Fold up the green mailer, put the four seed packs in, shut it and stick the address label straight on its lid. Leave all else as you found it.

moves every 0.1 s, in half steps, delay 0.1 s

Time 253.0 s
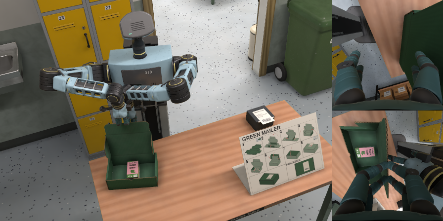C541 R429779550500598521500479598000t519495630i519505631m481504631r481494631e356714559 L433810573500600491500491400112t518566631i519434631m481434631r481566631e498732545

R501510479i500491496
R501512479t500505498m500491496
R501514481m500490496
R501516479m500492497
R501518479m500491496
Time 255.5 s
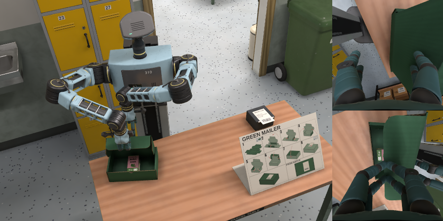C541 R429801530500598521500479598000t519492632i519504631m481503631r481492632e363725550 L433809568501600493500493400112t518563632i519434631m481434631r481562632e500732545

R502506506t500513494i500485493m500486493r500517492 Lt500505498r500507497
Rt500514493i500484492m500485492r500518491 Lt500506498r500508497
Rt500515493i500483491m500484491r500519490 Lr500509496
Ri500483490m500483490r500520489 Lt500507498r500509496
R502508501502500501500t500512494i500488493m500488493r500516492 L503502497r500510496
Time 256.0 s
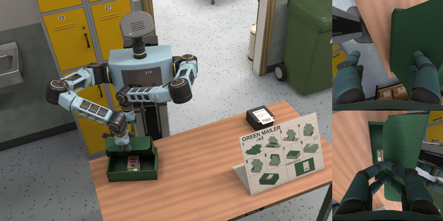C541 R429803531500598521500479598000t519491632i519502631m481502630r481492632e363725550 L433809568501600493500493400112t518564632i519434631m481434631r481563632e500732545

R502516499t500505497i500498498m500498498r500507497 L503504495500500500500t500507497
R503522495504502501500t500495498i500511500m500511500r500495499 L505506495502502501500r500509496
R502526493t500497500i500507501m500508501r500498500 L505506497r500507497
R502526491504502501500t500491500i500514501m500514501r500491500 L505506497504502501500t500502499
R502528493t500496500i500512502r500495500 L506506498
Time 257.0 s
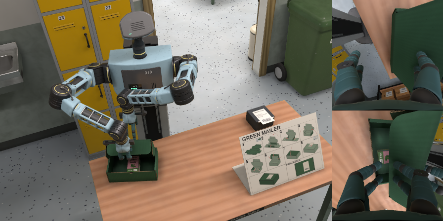C541 R429811527500597525502475597024t519481631i519521631m481521630r481481631e366730547 L434811567500600496498496400112t518568630i519434631m481434631r481570630e502734544

R502526483i500515499 L505512486r500499500
R503526479502500501500t500493500i500514499m500514500r500493500 L504512482504500499500r500499500
R503528479t500494500i500512500m500513500r500493500 L503512481504500499500
R503526479502500501500t500495500i500511500 L502514483
R501526481502500499500t500494500i500510500m500511500r500493500 L502514483
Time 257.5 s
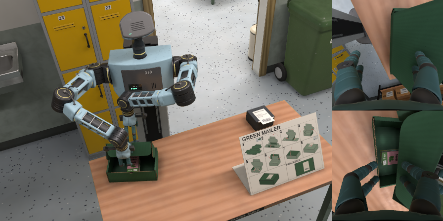C541 R429816523501596528502472596051t519471631i519537630m481537630r481471631e369734545 L434813564500600498497498400112t518566631i519434631m481434631r481566631e503735544

R502526483502500499500 L502516485
R502524483502500499500i500505500m500506500 L502514485r500501500
R501518489i500503501m500504500
Ri500500501m500502500 L503508495t500501499
Ri500498501m500500501 L502504499
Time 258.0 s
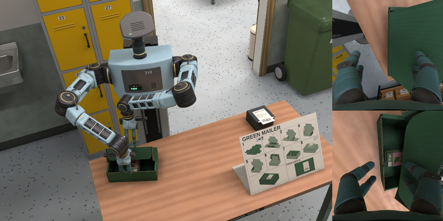C541 R429821519501596530502470596062t519465631i519543630m481543630r481465631e372738543 L434815561500600499497499400112t518566631i519434631m481434631r481566631e504737543

Ri500497501m500498501
Ri500497501m500498501
Ri500497501m500498500 L502500501502500499500t500500501
R501500502500500500500i500497501m500498500
Ri500497500
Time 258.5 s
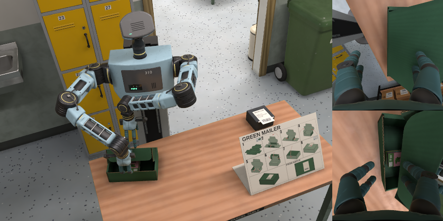C541 R429822519501596530502470596058t519465631i519539631m481539631r481464631e372738543 L434815561500600499497499400112t518567631i519434631m481434631r481566631e504737543

Rm500499500 Lt500499500
Lr500499500
hold
L501500502
Rm500501500
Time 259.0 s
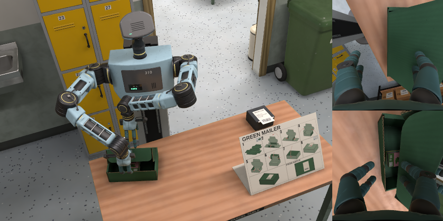C541 R429822519501595530502470595054t519465631i519535631m481535631r481464631e372738543 L434815561501600499497499400112t518565631i519434631m481434631r481566631e504737543

hold
R502504499t500497500i500504500m500504501r500497500 L500502500t500501500
R502512493i500505500m500505501 L501508496
R502522485t500495500i500508500m500508501r500495500 L501512489r500501500
R501526481t500496500i500508500m500509500 L502516485
R501528481t500495500i500510499m500511499r500495500 L502516485
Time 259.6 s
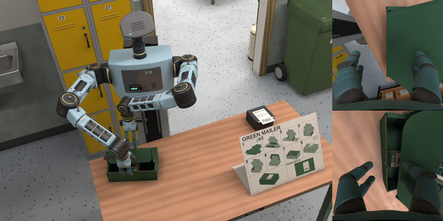C541 R429824517501595530502470595061t519461631i519538631m481538632r481461631e373739543 L434817560501600499498499400112t519566631i519434631m481434631r481566631e504738543

R502526485i500509499m500510499 L503516487t500501499
R501524487t500496500i500510499m500511499r500495500 L501514489
R501522489i500509499m500510499 L501514489
R501520489t500496500i500510500m500511499r500496500 L502514491
R502520491 L502514491
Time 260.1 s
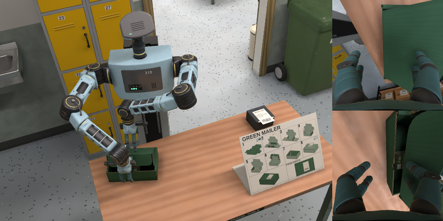C541 R429829513501595530502470595075t519456631i519546631m481546631r481456631e376743542 L434819557501600499497499400112t519566631i519434631m481434631r481565632e504739543

R502520491t500497500i500509500m500510499r500497500 L502514493
R502518493i500507499m500508499 L502514493r500502499
R502518493t500497500i500507499m500508499r500497500 L501514496
R500516494498500501500t500498500i500505499m500506499 L501514496r500503499
R500514494t500497500i500505499m500506499r500497500 L501512496
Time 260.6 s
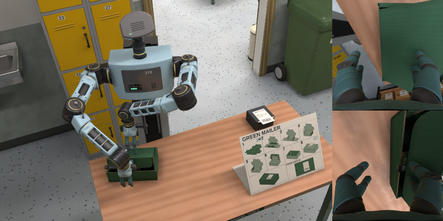C541 R429833511501596530502470595085t519452631i519553631m481553631r481452632e378746541 L434822555501600499497499400112t519566631i519434631m481434631r481565631e504741543

R500512494496500501500 L501512496
R500512494t500498500r500497500 L501510496
R501512496496500499500 L501510498r500503499
R501510498t500499500 L501510498
R501510498t500499500 L501508498
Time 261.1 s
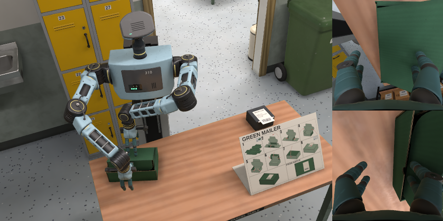C541 R429836509501596528502472596089t519449631i519554630m481554631r481449632e379748541 L434824554500600499497499400112t519566631i519434631m481434631r481565631e504742543

R502508499498500501500i500502500 L502508499t500500501
Rm500503500
R501502502498500501500i500501500m500502500
Rm500501500 Lt500499500r500503499
Ri500501500 Lr500503499
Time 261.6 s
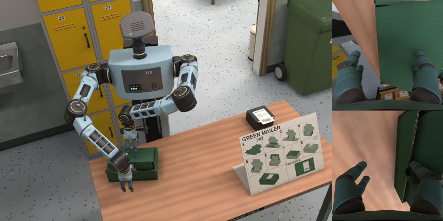C541 R429837508501596527502473596090t519448631i519554631m481554631r481449632e380749541 L434825554501600499497499400112t518567631i519434631m481434631r481567631e504742543

Ri500499500m500501499 Lr500502499
hold
R501494498496500501500m500501499 L501504498r500501499
R501490489492500500500m500501500 L501510496
R501480479485500500500 L500520494r500500499
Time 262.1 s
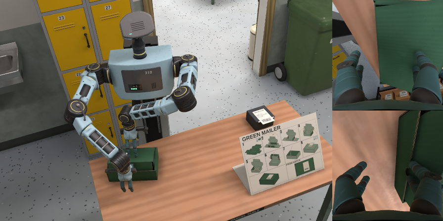C541 R429837508501597526502474597088t519448631i519552631m481552631r481449632e379748541 L434825554501600499497499400112t518566631i519434631m481434631r481567631e504743543

R500474471481500499500i500500501m500501500e496472499 L500528494
R500464471480500501500i500499500m500499500 L500534494
R501460473480500501500 L501536496r500499501
R499458482482500501500 L501532498
R499460490484500500500 L502526499
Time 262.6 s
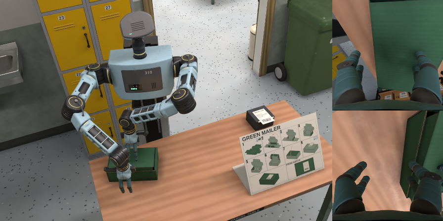C541 R429831502500599513503487599088t519448631i519552631m481553631r481449632e378743541 L434831552501600499497499400112t519566631i519434631m481434631r481567630e503746543

R499468498 L502520501
R502478501494500500500 Lr500498501
R502486501496500501500 L502508501
R502490499 L501506502
R501492502498500501500
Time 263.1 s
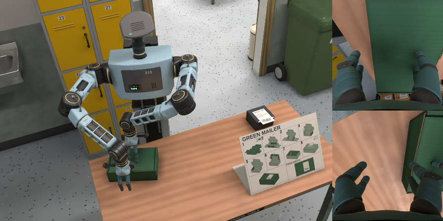C541 R429826501500600506503494600087t519448631i519552631m481553631r481449632e376738542 L434835552501600499497499400112t519566631i519434631m481434631r481567631e502748543

hold
Lr500497501
hold
hold
L503474503
L503446503t500499500
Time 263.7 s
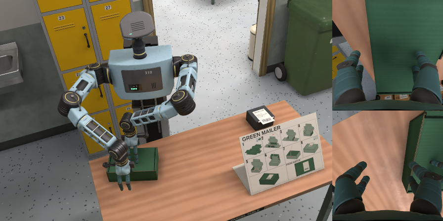C541 R429825501500600506503494600087t519448631i519552631m481553631r481449632e375737542 L434835552501600499497499400112t519566631i519434631m481434631r481566631e502748543

L502422506r500499501
L502420506r500501500
L502442506
L501468502t500501500
L501488502
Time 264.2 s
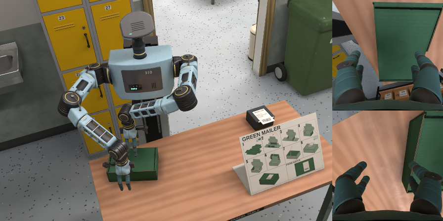C541 R429825501500600506503494600087t519448631i519552631m481553631r481449632e375737542 L434822553501600499497499400112t519565631i519434631m481434631r481565632e505742543

hold
hold
hold
B499502500
B496506500
B492513500
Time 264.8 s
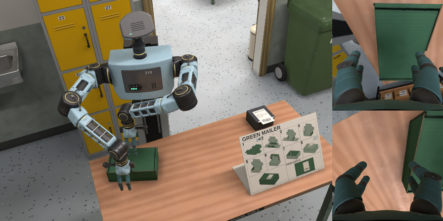C541 R429825501500600506503494600087t519448631i519552631m481553631r481449632e376737542 L434821553501600500497500400112t519566631i519434631m481434631r481565632e505741543

B487521501
B483528501
B478535501
B475541501
B471547501
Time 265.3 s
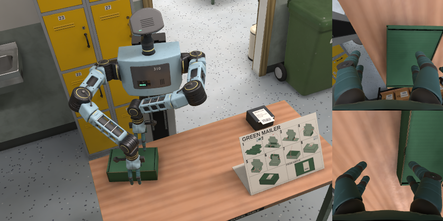C541 R442825509500600506502494600087t519448631i519552631m481553631r481449632e387737549 L447821561501600500498500400112t519566631i519434631m481434631r481565632e517741550

B468551501
B466555501
B464559501
B462562501
B460563501
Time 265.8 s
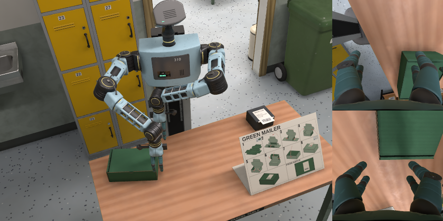C541 R470825527500600506502494600087t519448631i519552631m481553631r481449632e413737566 L474821579501600500498500400112t519566631i519434631m481434631r481565632e543741568

B460564502
B460564502
B461564501
B462562501
B463560501
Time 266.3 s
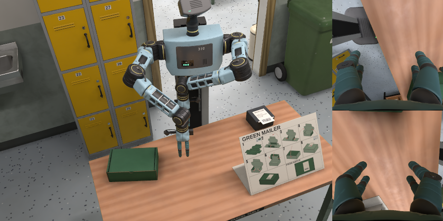C541 R502825549500600506502494600087t519448631i519552631m481553631r481449632e445737587 L507821600501600500498500400112t519566631i519434631m481434631r481565632e575741589

B465556502
B468552501
B471547501
B474541501
B478535501
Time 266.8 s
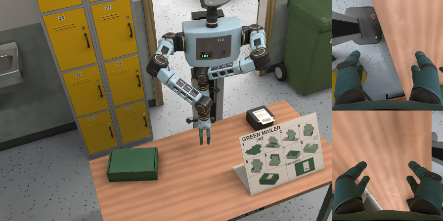C541 R529825566500600506501494600087t519448631i519552631m481553631r481449632e473737605 L534821618500600500499500400112t519566631i519434631m481434631r481565632e602741608

L498500501 B482529501
B487522500
B491515500
B496507500
hold
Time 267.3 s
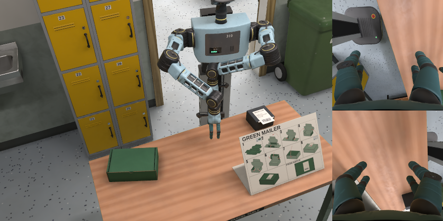C541 R542825574500600506501494600087t519448631i519552631m481553631r481449632e487737614 L546821626500600500499500400112t519566631i519434631m481434631r481565632e616741617

hold
hold
hold
hold
hold
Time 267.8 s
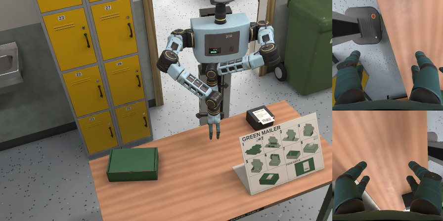C541 R541825574500600506501494600087t519448631i519552631m481553631r481449632e487737614 L545821626501600500499500400112t519566631i519434631m481434631r481565632e616741617

hold
hold
L523498492495508503500t500499500i500501500m500502500r500499500
L547498483489518507500t500495502i500507502m500507502r500493502
L566498476485524512500t500495500i500504500m500504500r500496500
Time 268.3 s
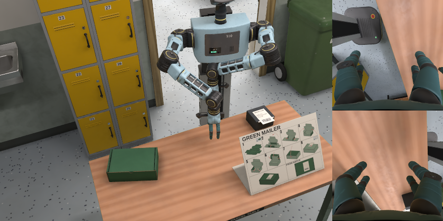C541 R541825574500600506501494600087t519448631i519552631m481553631r481449632e487737614 L546821625500600498497498400112t519566631i519435631m481435631r481565632e617741617

L574498474483528513500t500497501i500503501m500503501r500497501
L574498474483528513500t500495501i500507502m500507502r500493502
L571498473482528511500t500497499i500503499m500503499r500498499
L571498473484526510500t500498499i500501499m500502499
L571498473484526510500t500499499i500501498r500496498
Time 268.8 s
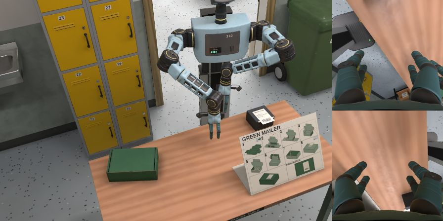C541 R541825574500600506501494600087t519448631i519552631m481553631r481449632e487737614 L561821619489599488479485403100t519558632i519442633m481443633r481558633e635737619

L573498472485526512500t500496500i500502499m500502499r500499499
L573500472483528513500i500503499m500503499r500497499e594490541
L573498472483528513500t500496500i500504500m500504500r500497500
L571500473482528511500t500496500i500504500m500504500r500496500
L572498475482526511500i500505500m500505500r500496500
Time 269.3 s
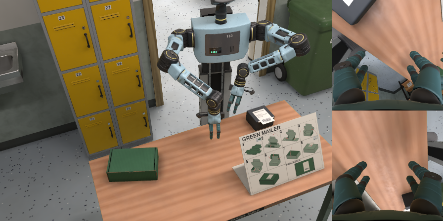C541 R541825574500600506501494600087t519448631i519552631m481553631r481449632e487737614 L575821612477595480462472412093t519554632i519445631m481445631r481554631e655735626

L573500478484526510500t500496500r500496500
L574498482484526510500t500496500i500505500m500504500r500496500
L574498484484526510500i500505500m500505500r500496500e587526586
L574498489483528513500t500496500i500505500m500505500r500496500e584532596
L575500492483528513500t500496500i500505500m500505500r500496500e577538604
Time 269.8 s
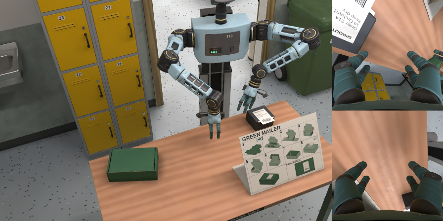C541 R541825574500600506501494600087t519448631i519552631m481553631r481449632e487737614 L590820608465590474450459424081t519549631i519452631m481451631r481549631e673736640

L576500496483528513500i500505500m500505500r500496500e572540613
L577500500482526511500t500491500i500505500m500505500r500491500e560540614
L577500500482526511500t500496500i500505500m500505500r500496500e546540616
L577498500482526511500t500496500i500505500m500505500r500496500
L577500502482528511500t500496500i500505500m500505500r500496500
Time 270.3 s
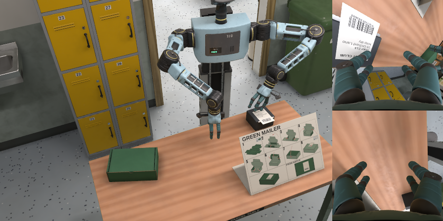C541 R541825574500600506501494600087t519448631i519552631m481553631r481449632e487737614 L605820607452583472441446440067t519541632i519458631m481458631r481542631e687745663

L577498502482528511500i500505500m500505500
L577500502482528511500t500496500i500505500m500505500r500495500
L577500502483528513500t500495500i500505500m500505500r500495500
L577500500483528513500t500495500i500505500m500505500r500495500
L577498500483528513500t500495500i500505500m500505500r500495500
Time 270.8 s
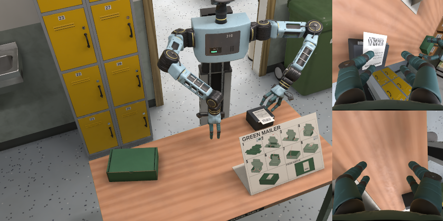C541 R541825574500600506501494600087t519448631i519552631m481553631r481449632e487737614 L622820607440575473436434459054t519535632i519465631m481465631r481536631e691748680

L575498501482528511500t500495500i500505500m500505500r500495500
L571496502482528511500t500495500i500505500m500505500r500495500
L550496501486520508500t500499500i500501500m500501500r500499500
Lt500495499i500507499m500507499r500493499
Lt500499500i500501500m500501500r500499500
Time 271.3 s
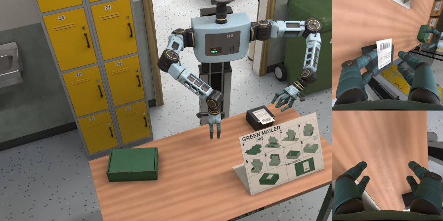C541 R541825574500600506501494600087t519448631i519552631m481553631r481449632e487737614 L636820607430567477437426478043t519530632i519470631m481470631r481531631e691748686

Lt500495499i500506499m500506499r500494499
Lt500501500i500499500m500499500r500499500
hold
Lr500501500
hold
L495500503
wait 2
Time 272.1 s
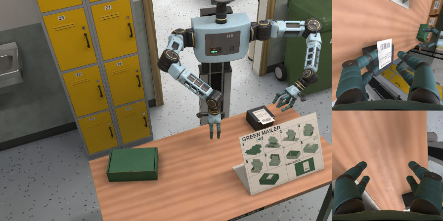C541 R541825574500600506501494600087t519448631i519552631m481553631r481449632e487737614 L636820607429567477437426479040t519528631i519472631m481472631r481528631e691748686

hold
hold
L500506494495500514500t500497499i500504499m500504499r500496499
L503514487491500529500t500494498i500509498m500509498r500491498
L505522480488500540500t500498500i500503500m500503500r500497500
L508524475485498543500t500496500i500506499m500506499r500494499
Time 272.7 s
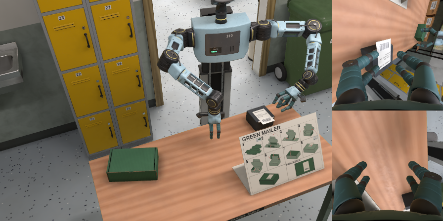C541 R541825574500600506501494600087t519448631i519552631m481553631r481449632e487737614 L636821606425562476441422481035t519526630i519475630m481475630r481525630e691748684

L507524473485496543500t500500501i500500501m500500501r500500501
L507524473483496544500t500501501i500499501m500499501r500501501
L505522474483496544500t500501501
L505522474482496542500i500499500m500499500r500501500
L504524476484496541500t500496499i500505499m500505499r500494499
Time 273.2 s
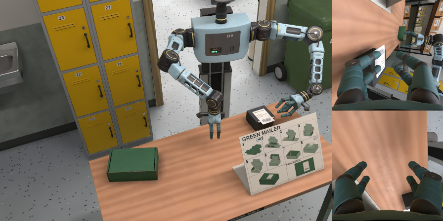C541 R541825574500600506501494600087t519448631i519552631m481553631r481449632e487737614 L637825601410533471469406489031t519525631i519477631m481477631r481523631e689752671

L503528481484496541500t500498500i500500501m500500501r500499500
L501540487489496530500t500496499i500505499m500505499r500495499
L496550493t500496501i500502501m500502501r500498501
L487552497497498505500t500497499i500504499m500504499r500496499
L477548500t500497501i500502501m500502501r500499501
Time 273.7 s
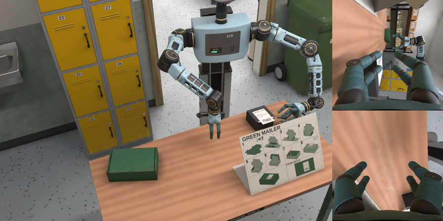C541 R541825574500600506501494600087t519448631i519552631m481553631r481449632e487737614 L638832596406508467493400497024t519521631i519480631m481480631r481519630e682765659

L468534496t500497499i500504499m500504499r500496499
L459518494t500498501i500501501m500501501r500499501
L456506491t500497499i500505499m500505499r500495499e491504484
L456500491t500500501i500500501m500500501r500501500
L467498494500500500500i500499500r500501500
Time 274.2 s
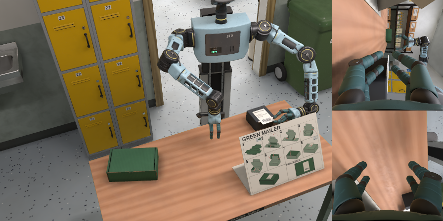C541 R541825574500600506501494600087t519448631i519552631m481553631r481449632e487737614 L632839595406507467494400498017t519517631i519484631m481484631r481516631e678771655

Lt500501500
Lm500499500
Lt500494500i500505500m500506500r500497501
Lt500495500i500504500
Lt500495500i500505500r500496500
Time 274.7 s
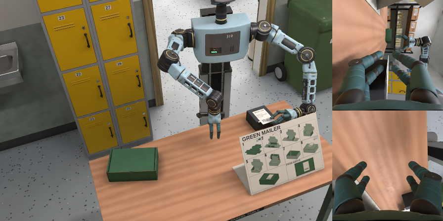C541 R541825574500600506501494600087t519448631i519552631m481553631r481449632e487737614 L628839594406507467494400498016t519516631i519484631m481484631r481516631e678770654

Lt500494500i500505500m500506500r500495500
Lm500506500r500495500
Lt500495500i500505500m500506500r500495500
Lt500495500i500505500r500495500
Li500505500r500495500
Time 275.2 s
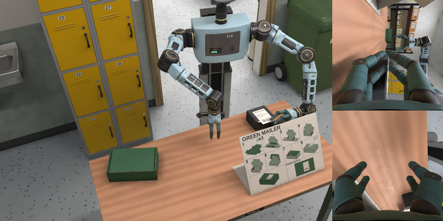C541 R541825574500600506501494600087t519448631i519552631m481553631r481449632e487737614 L628839594406507467494400498001t519507631i519491631m481493631r481510631e678770654

Lt500498499i500502499m500503499r500497499
Lt500497498i500504498m500506497r500495498
Lr500496497
hold
Li500504498
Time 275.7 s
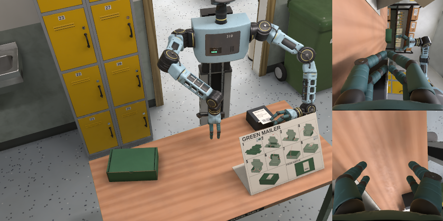C541 R541825574500600506501494600087t519448631i519552631m481553631r481449632e487737614 L628839594406507467494400498000t519505631i519492631m481495631r481508631e678770654

hold
hold
R480490520502494499500t500511499i500488500m500487500r500510499 L499480502491500496500
R463482539504490499500 L499462502484500494500
R448476553504486501500t500511499i500488500m500487500r500511499 L499444502477500492500
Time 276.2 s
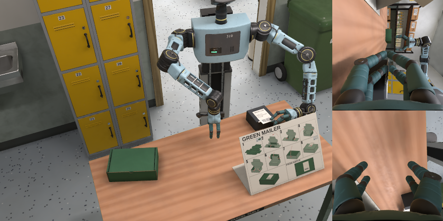C541 R540825575500600506499494600078t519453631i519547631m481548631r481452631e486737615 L628838594406507466493400499000t519505631i519492631m481495631r481508631e678770654

R441474559504484501500t500513500i500488500m500487500r500512500 L499434502477500492500
R441474559506484500500t500513500i500488500m500487500r500513500 L497428503480500493500t500498499i500503498
R441474559506484500500t500513500i500488500m500488500r500512500 L492424500480500493500
R441474559509484502500t500512500i500488500m500488500r500512500 L476424494482502494500
R441474559507482502500t500511500i500488500m500488500r500512500 L455430485484502494500e511468510
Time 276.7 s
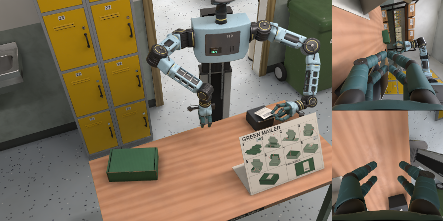C541 R529820587499600509489491599042t519472631i519530631m481530631r481469631e473733620 L627824594407507465487402514000t519505631i519492630m481495631r481508631e684762661

R441474557507482502500t500504500i500495500m500494500r500511500 L424448473489504497500e497482480
R444476554506484500500t500504500i500495500m500495500r500505500 L398466461
R459484540t500501500i500498500m500499500r500501500 L380482455498506501500
R477490523504494501500t500506498i500490497m500491497r500507497 L374488453
Rt500501500i500497500m500498500r500502500 L373492451500506500500
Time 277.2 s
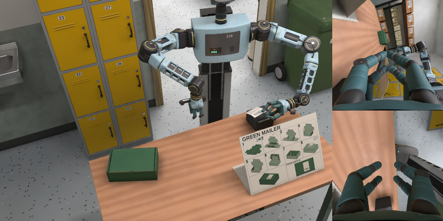C541 R519815597498599513478487597025t519480631i519521631m481521631r481479631e462730629 L610816587406507467486403521000t519505631i519492630m481495631r481508631e684759658

Rt500506498i500489497m500490497r500511497 L373494451500504500500
Rt500498501i500502501m500502501r500498501 L374496453500504500500e441524427
Rt500498501m500502501 L374496453500504500500
Rr500495502 L373494451
L371494452500504500500
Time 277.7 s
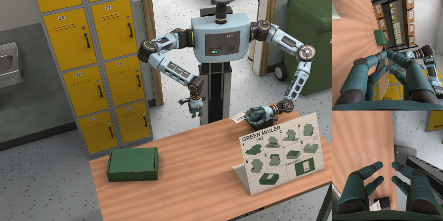C541 R518815597497599514478486597019t519482631i519517630m481517630r481482630e461730629 L585815577404506471487403521000t519505631i519492630m481495631r481508631e674763644

L371494452
L373494451500504500500e407520438
L373496451e397516439
L373496451499504498500
L373496451
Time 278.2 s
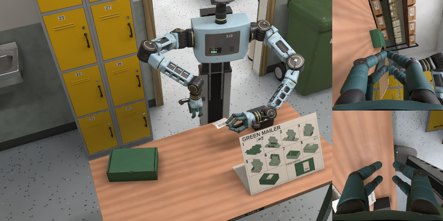C541 R518815597497599514478486597022t519481631i519519631m481518631r481481631e461730629 L559814567404506474488403522000t519505631i519492630m481495631r481508631e656768631

L380494455500504500500
L413494469
L452496484
hold
hold
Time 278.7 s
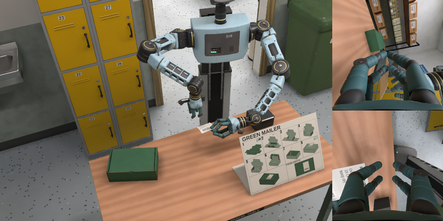C541 R518815597497599514478486597022t519481631i519519631m481518631r481481631e461730629 L539813560403506477488403522000t519505631i519492630m481495631r481508631e636771624

hold
hold
hold
hold
L505498503
